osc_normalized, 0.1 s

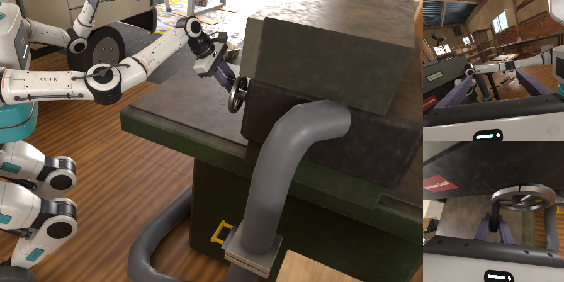R 775 -157 863, 64 -4 -77, -62 -62 -48, 22. L 429 85 1083, 9 -99 -7, -99 -8 -15, 128. Camera 339 -1089 1369, 30 75 -58, 95 -32 8

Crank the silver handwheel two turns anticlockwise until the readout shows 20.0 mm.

[-0.040, -0.039, -0.075, 0.000, 0.000, 0.000, 1.00, 0.000, 0.000, 0.000, 0.000, 0.000, 0.000, -1.00]
